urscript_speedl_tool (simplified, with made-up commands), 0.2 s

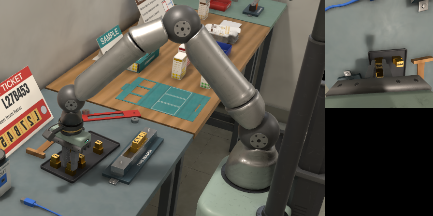R -174 965 1282, 0 100 0, -87 0 50, 18. Camera 1006, 5 50 86, 99 -10 0

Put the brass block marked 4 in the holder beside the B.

speedl(in_tool([-0.002, -0.002, -0.083, 0.00, 0.00, 0.00]), a=5)
rq_move(255)
